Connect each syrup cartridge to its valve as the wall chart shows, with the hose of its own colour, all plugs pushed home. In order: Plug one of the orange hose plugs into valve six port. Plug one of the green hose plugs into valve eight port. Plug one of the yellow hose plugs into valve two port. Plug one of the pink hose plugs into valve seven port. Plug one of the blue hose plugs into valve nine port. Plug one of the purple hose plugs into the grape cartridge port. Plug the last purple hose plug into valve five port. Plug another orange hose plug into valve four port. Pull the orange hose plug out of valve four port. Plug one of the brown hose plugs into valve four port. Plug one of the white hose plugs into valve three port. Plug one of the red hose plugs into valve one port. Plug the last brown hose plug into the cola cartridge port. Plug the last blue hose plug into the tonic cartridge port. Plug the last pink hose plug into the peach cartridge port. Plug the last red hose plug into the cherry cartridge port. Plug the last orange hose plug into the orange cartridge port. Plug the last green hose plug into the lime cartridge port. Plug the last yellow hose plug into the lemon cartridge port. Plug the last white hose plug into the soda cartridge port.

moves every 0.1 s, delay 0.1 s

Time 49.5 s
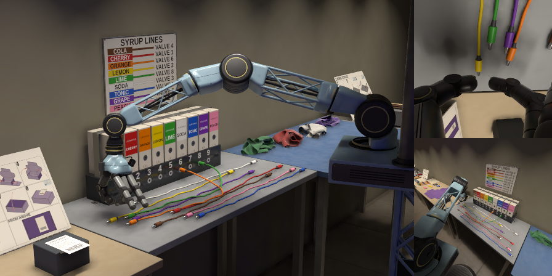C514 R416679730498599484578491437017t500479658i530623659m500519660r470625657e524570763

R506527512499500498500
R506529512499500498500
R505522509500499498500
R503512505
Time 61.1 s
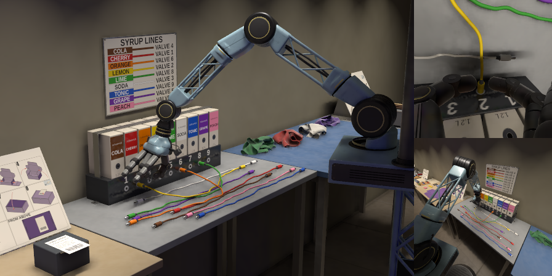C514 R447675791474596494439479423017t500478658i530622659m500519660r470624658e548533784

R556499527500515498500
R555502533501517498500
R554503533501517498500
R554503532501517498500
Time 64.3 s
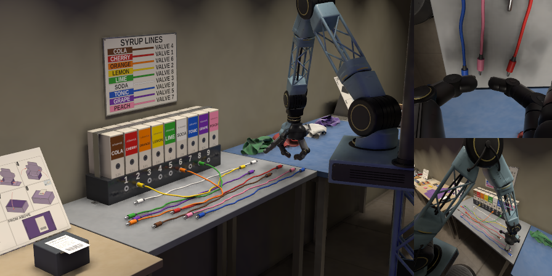C514 R595680878502599516423491563017t500479658i530622659m500519660r470625657e601510812

R489529492493511502500
R490530491492512502500
R492522493494509502500
R495513495496505502500
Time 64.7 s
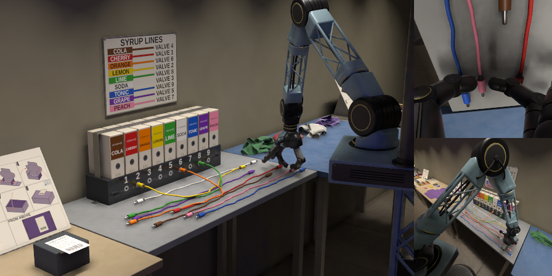C514 R591691875501600505434497575017t500479658i530622659m500519660r470625657e597517819

R498505498499503501500
hold
hold
hold
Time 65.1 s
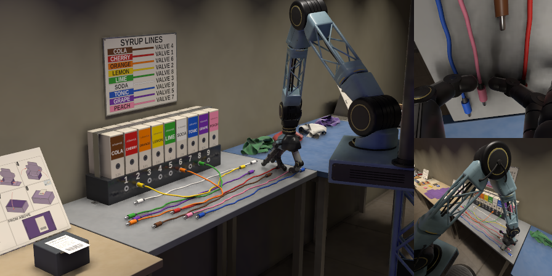C514 R589694874501600504437498578017t500479658i530622659m500519660r470625657e596520822

hold
R501501500499498501500
R502502501
R503502501
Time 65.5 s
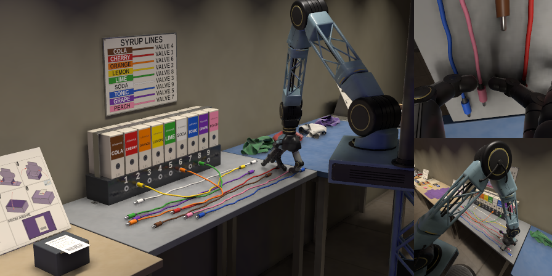C514 R590694874500600503436498577017t500479658i530622659m500519660r470625657e597520823

R501501500500499500500
R500501499
R500502500
R500502500
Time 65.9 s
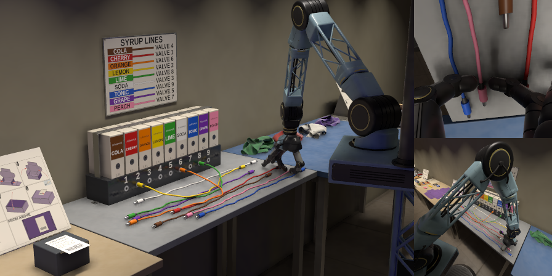C514 R590694874500600503435498576017t500479658i530622659m500519660r470625657e598521824

R500502500
hold
Rt500502500i500502498m500498499
R500501500t500505501m500495500
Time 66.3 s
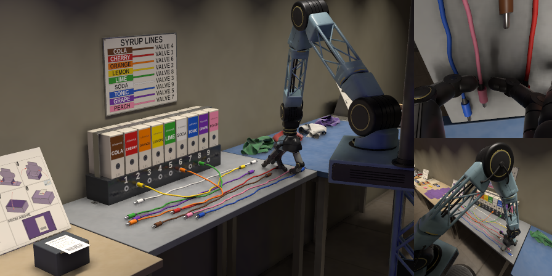C514 R590695874500600503435498576016t500479658i530622659m500519660r470625657e598521824

Rt500505500m500495500
Ri500503497m500495500
Rt500504500m500495500
Rt500504500m500495500
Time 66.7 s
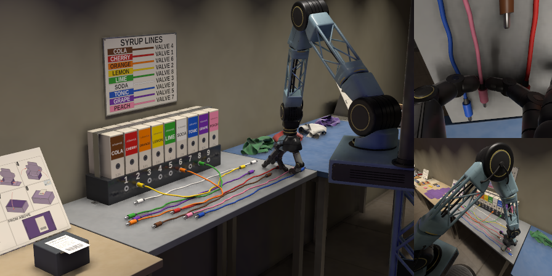C514 R590695874500600503435498576007t500483658i530621660m500513660r470625657e598521824

Rt500504500m500495500
Rt500502500m500500499
Rt500502499i500503497m500496498r500499501
Rt500504497i500499501m500493496r500493506
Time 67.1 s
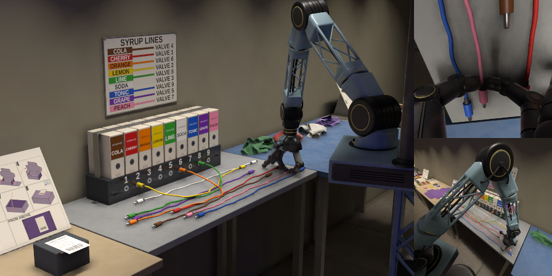C514 R590695874500600503435498576004t500484659i530621660m500511661r470625657e598521824

Ri500495504m500493497
Ri500494505r500492506
Ri500494504r500492506
Ri500495504r500492506
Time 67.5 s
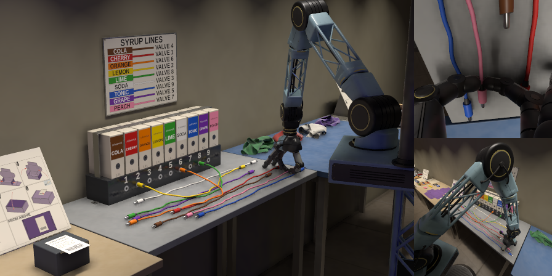C514 R590695874500600503435498576002t500484658i530617664m500510660r470616664e598521824

Ri500495504r500492505
Ri500493505r500492505
Ri500496503r500492505
R500496500t500505497i500498501m500492495r500492505
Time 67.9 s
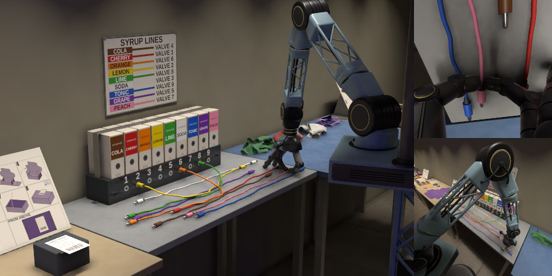C514 R590695874499600504435497576002t500484658i530613666m500510660r470611667e598521824

R500485499t500509495m500487492r500492505
R497472498499498499500t500511494i500498501m500483490r500492505
R491458496500493500500i500501500r500493504
R483455493501488500500i500502499r500494503
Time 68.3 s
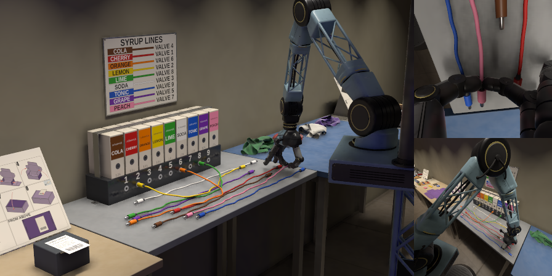C514 R589687874499600503433497574000t500486658i530607671m500509659r470602673e599517820

R475463490502483500500
R469474488502479501500t500511494i500499500r500497501
R465483488502478501500i500499500r500497501
R464489487502478501500i500498501
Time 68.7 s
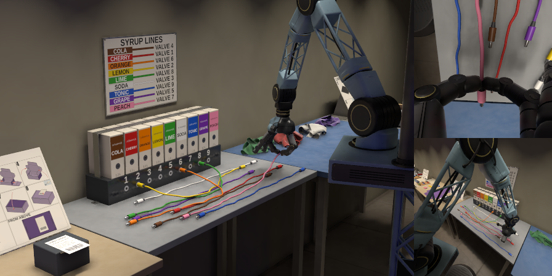C514 R578672870497600506416494554000t500486658i530607670m500508660r470597675e601506808

R460494486502478502500i500495503m500483490
R459497485502478502500i500494504
R459499485502478502500
R458500484501478502500i500498501
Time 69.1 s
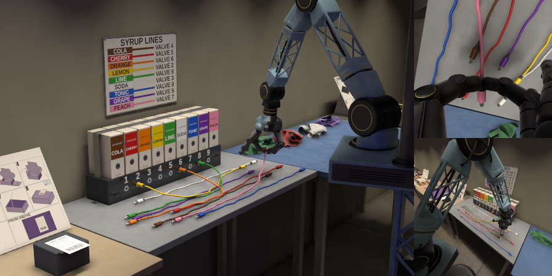C514 R561670864493599508403491524000t500486658i530603673m500508660r470595676e599504804

R458500484501479503500i500501499
R459500485501479503500i500501499
R458499485501478503500i500499500
R458499485501478503500i500497501
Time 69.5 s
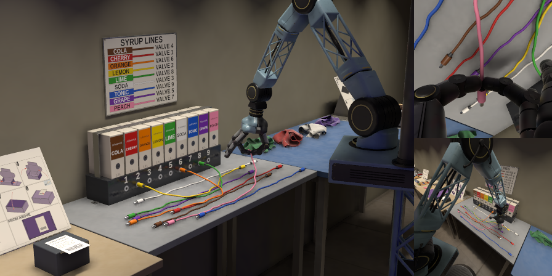C514 R543670857488599506401488492000t500486658i530602673m500508660r470595676e596506804

R458500486501478504500i500497502
R459500485500478504500i500496502
R458500485500479504500
R459502485500479503500i500499500
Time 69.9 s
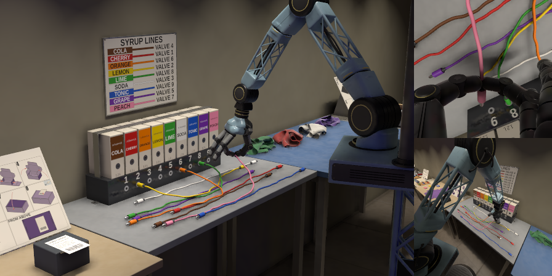C514 R525670851482598502410485460000t500486658i530598675m500508660r470595676e594509807

R462506486499479503500i500499500
R465513488499478504500i500498500
R470525492499479504500r500499500
R473531496499482503500e486532525
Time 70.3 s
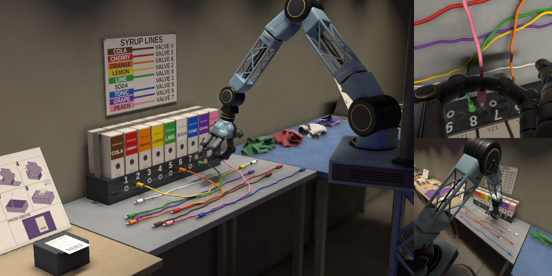C514 R509674845479598495428481434000t500486658i530595676m500508660r470595676e590516814

R478528503500489502500
R484519506500495502500
R493509505
Rm500484491
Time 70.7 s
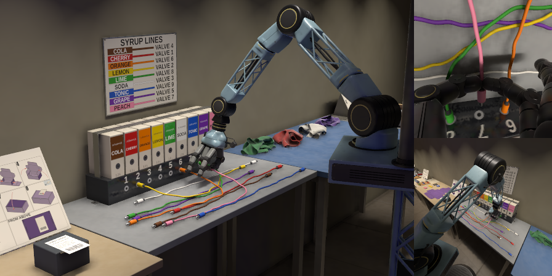C514 R501684846478597491438479424000t500486658i530595676m500508660r470594676e584528822

Rt500509495i500499501m500486492
Rt500506497m500491495r500499501
Rt500505497m500492496
R497499502499500499500r500500501
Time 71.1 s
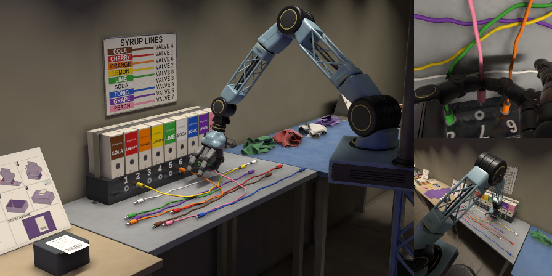C514 R501684846477597492438479424000t500485658i530594677m500508660r470594676e585529823

R490498508498500497500t500506497
R483498514496501495500
R481499517495501494500
R484498514496501494500
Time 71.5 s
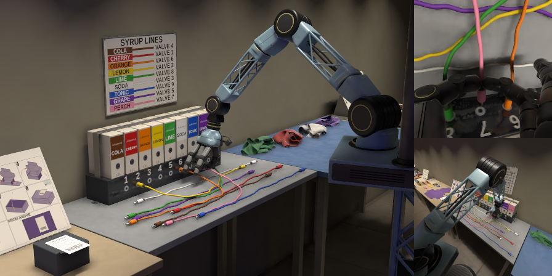C514 R496684850482598488437479425000t500485659i530594677m500509660r470594677e582532824

R491499507i500501499r500500499
hold
hold
hold
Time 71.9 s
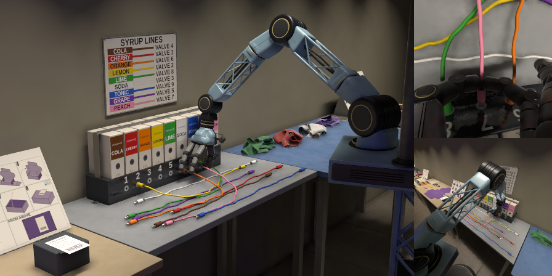C514 R493683853486598485435480426000t500485659i530594676m500509660r470594676e578537825

R498501502
R496503503
R495505503
R495504502
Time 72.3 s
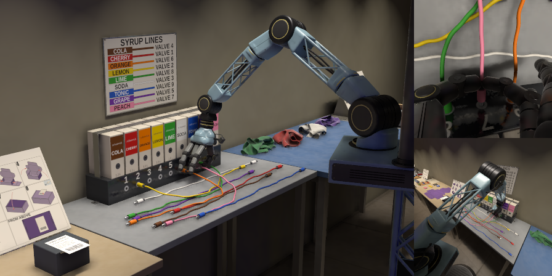C514 R492684854486598485435480426000t500485659i530595676m500509660r470594676e577538825

R497502502503498504500
R499501502505497507500
R501500502506496508500
R500499501506496508500
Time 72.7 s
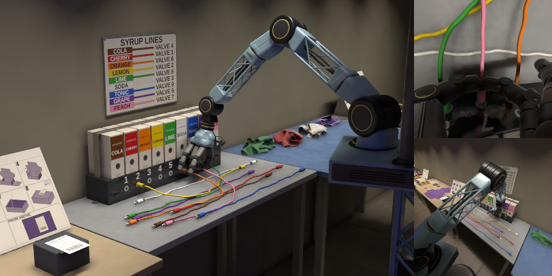C514 R491685855480597489439479424000t500485659i530595676m500509660r470594676e578538826

R499499501504498505500t500507496m500491495
Rt500504498i500503499m500494497r500504499
Ri500509496r500509496
Ri500512494r500512494
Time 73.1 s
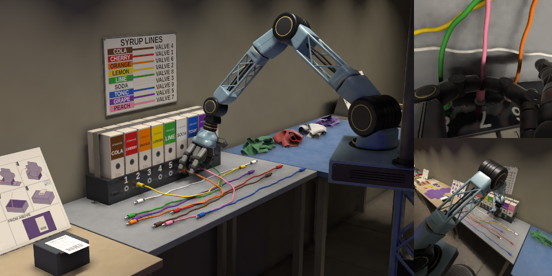C514 R491685855475597493442479421000t500485659i530596675m500509661r470597675e581535826

R499500501i500512493r500512493
R497500502i500510494r500511494
R495500504i500509495r500508495
R493499505i500507496r500505496
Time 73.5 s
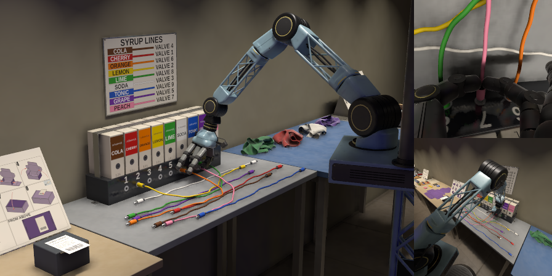C514 R490685855475597493442479421001t500485659i530611668m500509661r470612667e581536826

R493499505r500503497
R493499504i500505496r500503497
R493499505
R493499505t500505497i500503497m500493496r500501500
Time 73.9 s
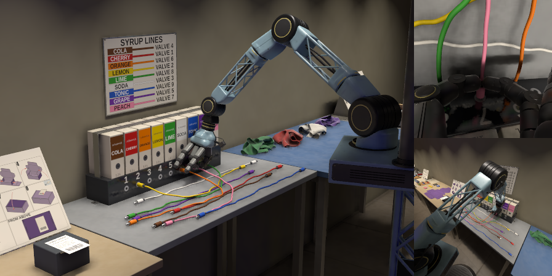C514 R488685857475597493442479421001t500485659i530618663m500509661r470615664e580537826

R492498506t500506496m500492495r500500501
R491497507
R491497507t500507496i500495503m500490494r500497502
R493498506i500494504r500499501
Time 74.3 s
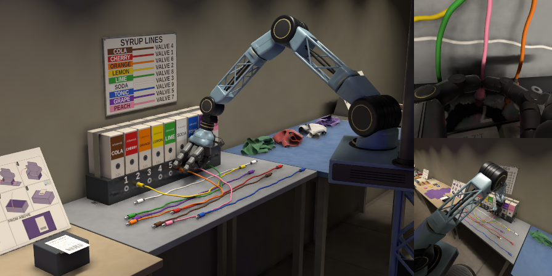C514 R487685857476597493442479421001t500485659i530619662m500509661r470616664e579538827

R492498507t500508496i500495504m500489494r500499501
Rt500508495i500497503m500488493r500499501
Ri500497502m500487492r500501499
hold
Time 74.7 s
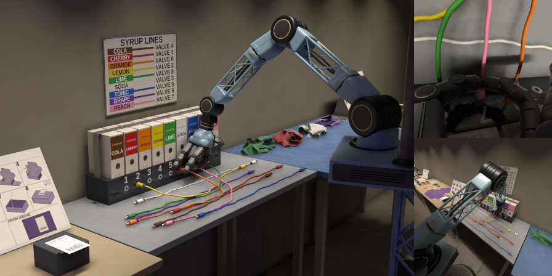C514 R487685857476597492442479421001t500485659i530613666m500509661r470615666e579538827

Rt500509494i500498501m500486491r500501499
R499501501500500500500r500499501
R499499500t500506496i500503498m500491494r500501499
R499498501500499501500t500499498i500509493m500501497r500506495
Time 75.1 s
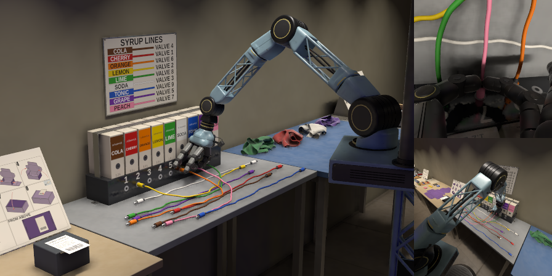C514 R487685857476597493442479422001t500485659i530611667m500509661r470616665e579538826

Rt500495499i500512491m500508499r500508493
R499498501t500494500i500510492m500510500r500511491
Rt500494500i500506495
Rt500495501m500504501r500504497
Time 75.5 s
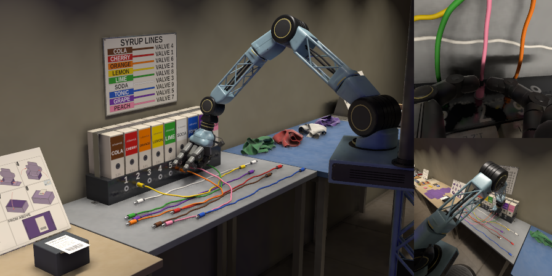C514 R487685857475596493442479421012t500482657i530622659m500517660r470623659e580538827

R500497501t500495500i500502499m500501500
R505487497
R513477490t500500501
R529474485501504499500t500502501
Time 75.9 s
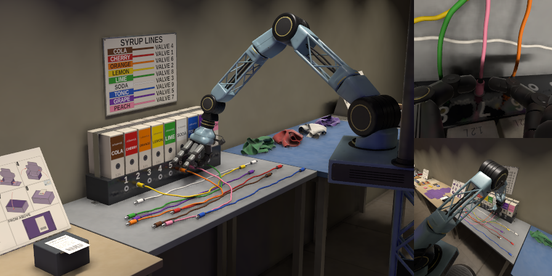C514 R488681857475596493442479421019t500477657i530625656m500519660r470624658e581536826

R543479484501509499500
R551488493500515499500
R553496505500521499500
R552502512500523498500
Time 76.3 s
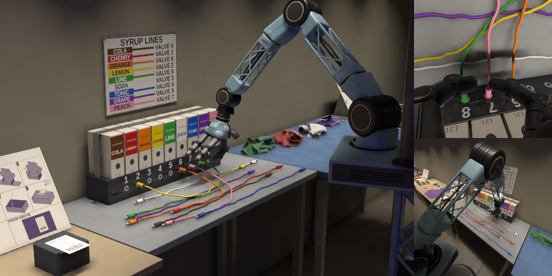C514 R507674852474597498430480431017t500479658i530625657m500519660r470624658e590521819

R551503513500524497500
R551503513501524497500
R550503513501523498500
R550502513501523498500
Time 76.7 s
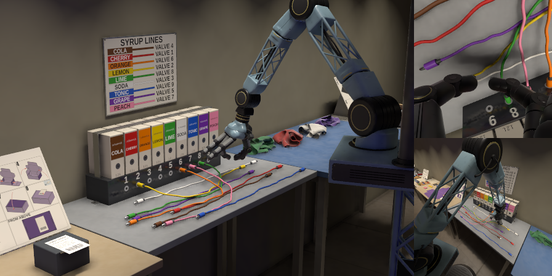C514 R529675858478597507410482460017t500479658i530625657m500519660r470624658e595513813

R551503513500524497500
R550502513500524497500
R549503513500523497500
R550503513500523497500
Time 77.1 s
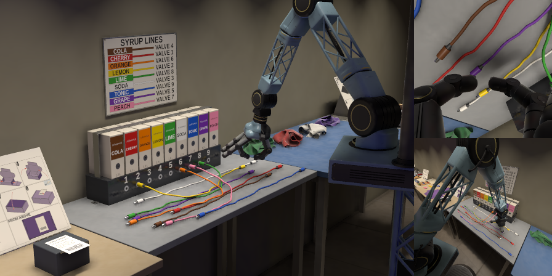C514 R550676864484598514401485494017t500479658i530625657m500519660r470624658e598509809

R550503513500524498500
R550503513500524498500
R551502514499524497500
R550503513499523497500
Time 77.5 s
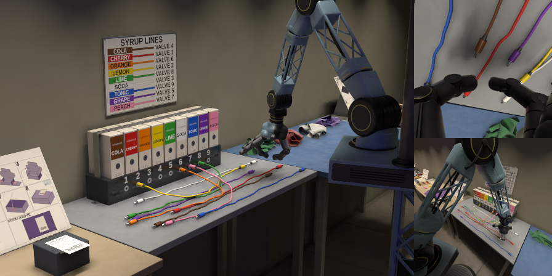C514 R572677869492598518405487529017t500479658i530625657m500519660r470624658e600507808

R549503513499523498500
R550503513499524498500
R549503513499523498500
R540502510499518498500e496505504
